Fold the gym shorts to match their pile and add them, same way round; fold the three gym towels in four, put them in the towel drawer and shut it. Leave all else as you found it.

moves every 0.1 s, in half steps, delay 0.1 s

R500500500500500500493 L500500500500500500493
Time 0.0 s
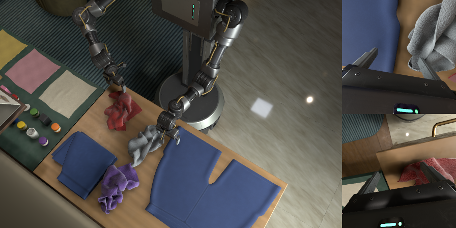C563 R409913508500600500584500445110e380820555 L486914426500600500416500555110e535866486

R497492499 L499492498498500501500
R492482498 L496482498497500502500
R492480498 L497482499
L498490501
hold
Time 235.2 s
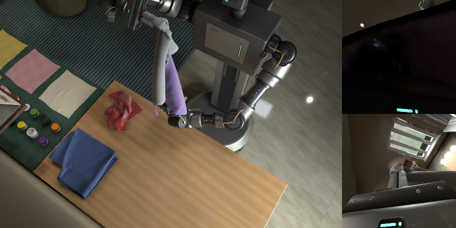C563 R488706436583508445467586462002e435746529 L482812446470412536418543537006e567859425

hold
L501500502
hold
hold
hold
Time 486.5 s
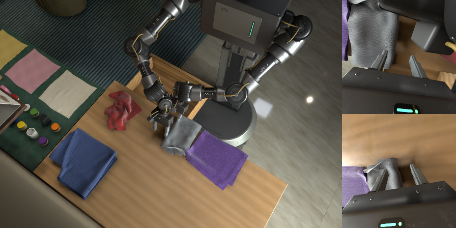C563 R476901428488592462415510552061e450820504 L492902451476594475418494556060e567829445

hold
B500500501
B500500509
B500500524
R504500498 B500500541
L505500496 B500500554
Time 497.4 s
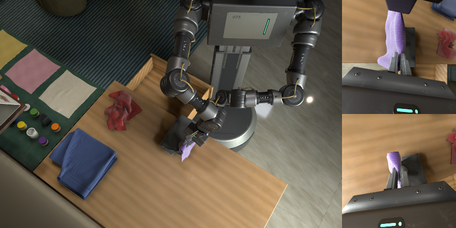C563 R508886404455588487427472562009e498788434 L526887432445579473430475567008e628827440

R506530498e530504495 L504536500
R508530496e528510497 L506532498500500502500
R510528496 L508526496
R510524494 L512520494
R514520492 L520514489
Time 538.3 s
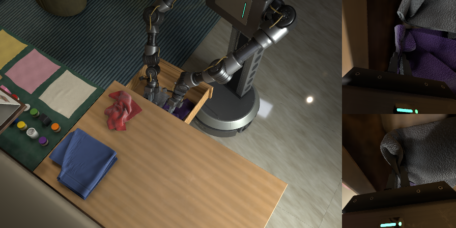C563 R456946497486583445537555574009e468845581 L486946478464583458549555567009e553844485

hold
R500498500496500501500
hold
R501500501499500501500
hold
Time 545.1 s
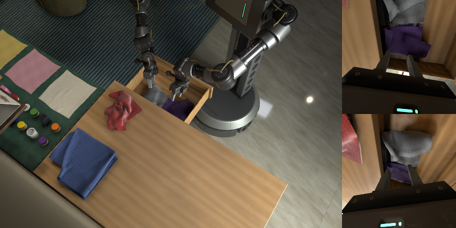C563 R461913514503596471515528595046e450818587 L498913490479596484579526556046e553822463

R503502525504464510500 L517502520496538493500
R505502527504462510503 L519500518496538493503e494488500
R503502525504462510500 L519500518494538492500e493486502
R503502523504464510500 L519500518494538492500e493486502
R506502523503464508500 L517502520497538492500
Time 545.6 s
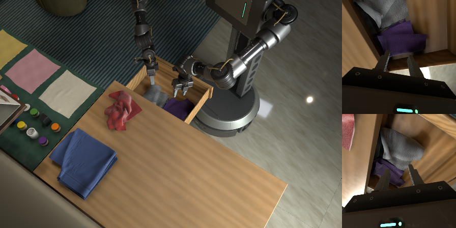C563 R462914520503597476481524595049e449815588 L502914495481597487595522524049e552819463

R506502523503464508500 L516502518497538492500
R506502523504462510500e497484494 L516504518496538493500
R506504520504464510500e497482492 L516502518496538493500
R507504518504464510500e498486493 L516504518496540493500
R509508520506464508500 L514508517496538493500
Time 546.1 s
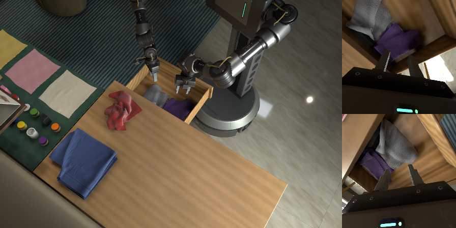C563 R464915526502598480449518584049e448811588 L506915500483598490598516489049e551817464

R507510518504462510500 L516512518494538492500
R506518520504462510500 L516518518494538492500
R507522518503464508500 L516522518496540493500
R507528518503464508500 L516526518496538493500
R507530518504464510500 L517530517496538493500
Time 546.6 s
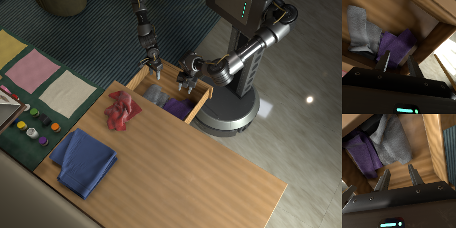C563 R466921530500599484422510562049e448812586 L511920504486599490589508455049e549818467

R506532517504464510500 L514532517496538493500
R507534515504464510500 L513534515496538493500
R507534513503466508500 L513534515496534493500
R506532514503470508500 L512532514496530493500
R504524510503476506500e507520501 L509524511497524494500e500520514
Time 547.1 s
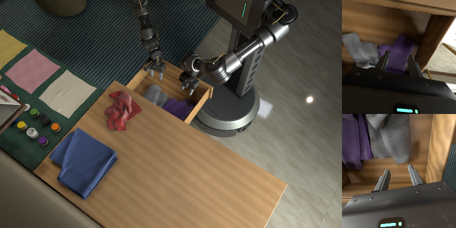C563 R467928534496599487408502539049e451816583 L514928508489599490573501432049e547822473

R503516506501484504500e504520507 L506516508499518496500e506520506
R501508504500492503500 L504510504499510499500
R501504501
hold
hold
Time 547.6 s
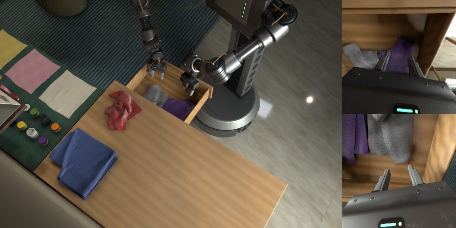C563 R468931535495599487405500531049e451819584 L514931509490599490567499425049e548825474

R500506497500502500497 L501506499499498501497
R501514496497502500500 L501514496499498501489
R503524494496504501492 L503524494499498504500
R501532496493504502482 L503532491497498506490
R503538494492506503500 L503538491494496506500e516536507
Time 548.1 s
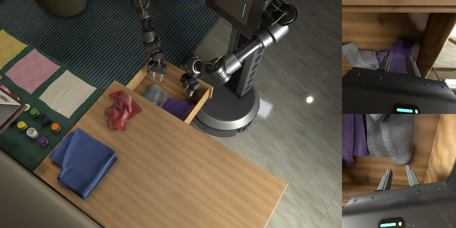C563 R468935534494599484406500534028e453822584 L515935508487599489568500426028e549828474

R501542496490506504489 L503542491493496507490e523546508
R501544493490508504500 L501544493493496507500
R500542494492506503495 L500544492493496507495
R501542496493504502500 L499544496494498506500e517538514
R500544497496504501500 L500544497e524542512
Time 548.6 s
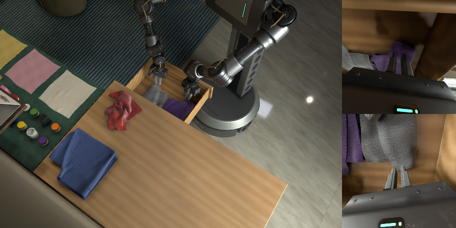C563 R468947532491597477408500539012e456832586 L515947506483597483570500429013e554839478

R500542497 L500540497
R503536497499500501500 L501536499500500503500
R501528499 L500528500
R501520501500500500503 L500520500500500500503
L499510501500500500500
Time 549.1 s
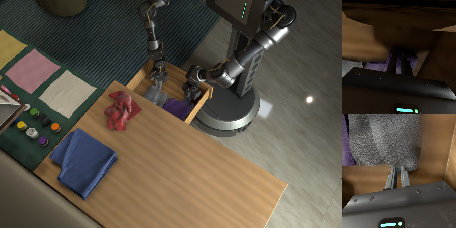C563 R468955532490597477408500539015e461838584 L515955505482597482570500429013e557845481

R501504501500500500495 L499504501500500500497
R500500500
hold
hold
hold
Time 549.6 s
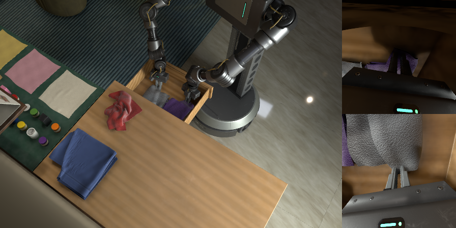C563 R468956532490597476408500539010e461839584 L515956506482597482570500429009e557845482

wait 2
R500502500 L500502500
R500504500 L500504500
R500504500 Le508510500
R500504500 L501506501
R500506500
Le507510498
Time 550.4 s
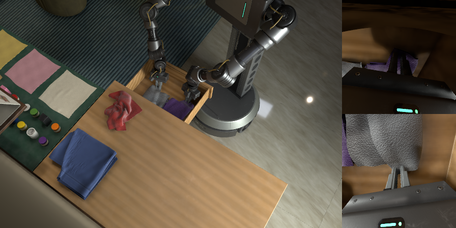C563 R468956532490597476408500540010e462839584 L515956506481597482570500429009e558847482

L501506499
hold
hold
R503504500 L499506501
R507504498 L497506503
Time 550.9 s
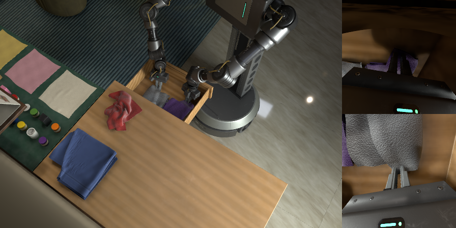C563 R469956532489597476408500540010e461839584 L514956506482597482570500429009e558847481

R513504498 L494506509
R517504497 L492506511
R520504497 L490504513
R521504495 L489504514
R524504495 L488504516
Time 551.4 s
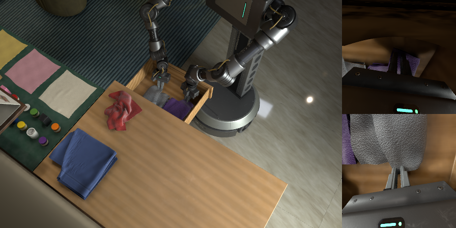C563 R472956531489597477408500540010e462840584 L512956508482597482570500429009e557848484

R525502494 L489504514
R524502495 L489504514
R524502495 L489504514
R523502497 L490504516
R520502497 L492504514
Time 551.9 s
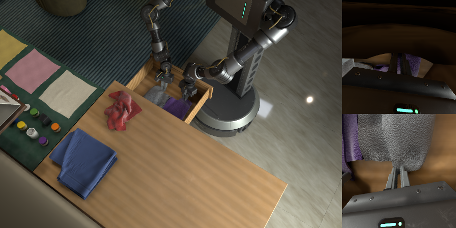C563 R478956530490597476408500539010e464841582 L510956512482597482570500429009e555848489

R515502496 L492504511
R511502497 L494504509
R507502498
L499504501
hold
hold
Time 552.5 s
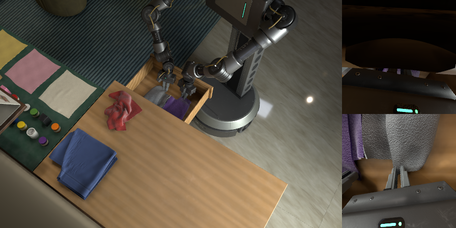C563 R480956529490597477408500540010e464841582 L508956513482597482570500429009e555848491

hold
R503498500 L500498500500498500503
R501490501499500499507 L501492499500498500508
R499482501 L503484497
R496476501500500500522 L504476496500500500515
R493472502 L507470496
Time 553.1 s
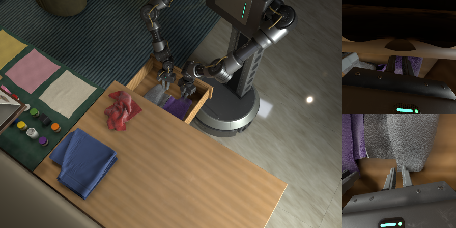C563 R480953530490597476408500539031e462839583 L509953513482597482571500429031e555847488

R490470504500500500513 L510472496500500500513
R486474509 L510474493
R486478509500500500506 L513478493500500500506
R487482507e487480504 L511482494
R492488506 L510488496
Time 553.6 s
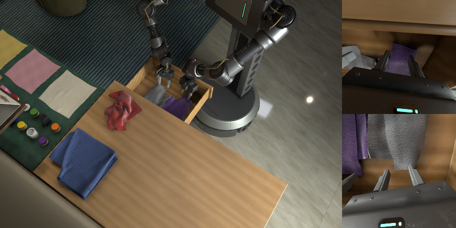C563 R477946532490597476408500539050e458834585 L512946511482597482571500429050e555844482

R494494503 L506494497
R499498501
hold
hold
R500502500504502499500 L500500500504500496500
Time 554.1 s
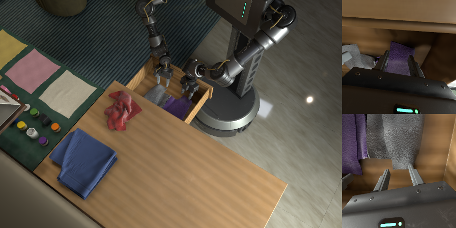C563 R476945532490597476408500539050e457833586 L512946511482597482571500429050e556844481

R500504503510504496500 L501502499508498494500
R499506504515508493500 L503506497513494490500
R497510506520510488500 L504510499517492486500
R497512506524510487500 L503512500521492481500
R499516507527512487497 L503514500522492480497
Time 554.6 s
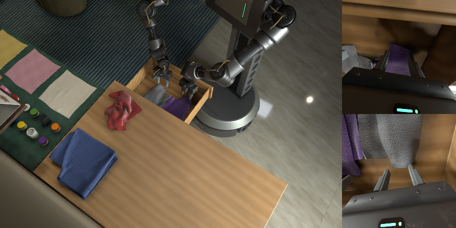C563 R475948533498600493411501547050e460833579 L513948511495600496575501433050e556844481

R500518506528512485497 L504518501522490480500
R502520507528512485500 L506520503522490480500
R500520506524510490500 L504522504520492483500
R501522504517508491500 L503522503514494488500
R503524503 L503522503508496494500
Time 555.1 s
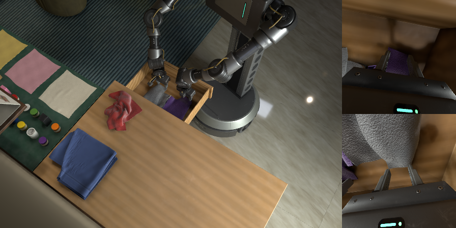C563 R476954535509599513416501555047e470838568 L514953511509599512579500439047e553845489

R501522501503502500500 L501522501
R500520500 L501520501
R500514500 L499514499
R500508500
hold
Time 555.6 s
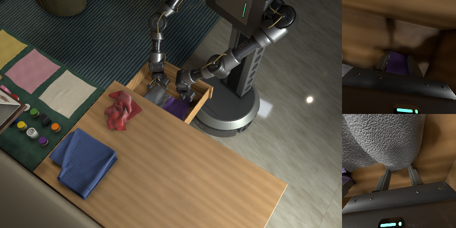C563 R476956535508599513417500555047e474841565 L514956511510599513579500439047e552847496

R500508500
L500508500
hold
R500508500500500497495 L500508500501500501495
R499508501 L501508499
R496508504500500500490 L503508497501500501490
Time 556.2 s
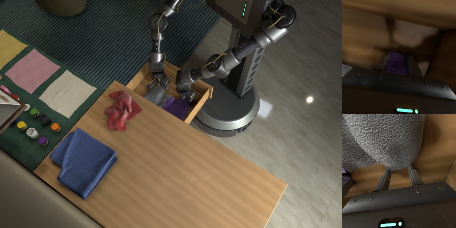C563 R476956535509599513417500555045e474841565 L514956511510599513579500439047e552847495

R494508506500500500490 L507508496500500500490
R494508506499500499490 L507508496501500501490
R492508506 L508508494
R492508506501498499493 L507508496501500501493
R489508509 L508508494
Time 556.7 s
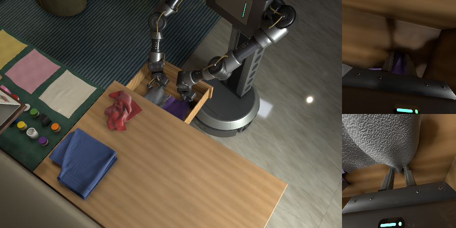C563 R474956536509599513417500555020e474841566 L516956510510599512579500439021e554847491

R490508507500500500493 L507508496500500500493
R489508509 L510508493
R490508507500500500495 L508508494501500501495
R489508509 L510508493
R493508507500500500495 L508510494501500499495
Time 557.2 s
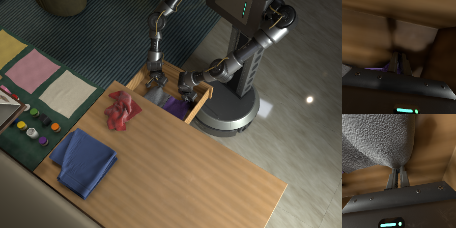C563 R472956537509599513416500555008e473841567 L517956509509599513579501439009e555847488

R493508507 L508508494500500497495
hold
hold
hold
R499494504499500501500 L501494496499496501500
